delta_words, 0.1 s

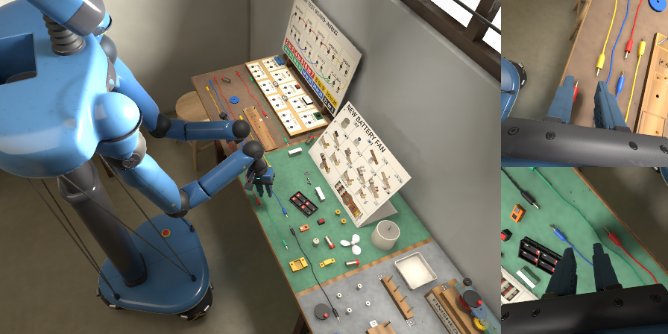R 64 1235 816, 23 96 -14, -94 26 22, 25. L -85 1269 1144, -23 79 57, 85 -13 52, 30. Base. Camera 1339, 0 80 61, 100 0 0

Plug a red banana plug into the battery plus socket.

R left 1 away 1 L left 2 down 13 near 8 tipaway 5 cw 6 tipleft 9 B500500500
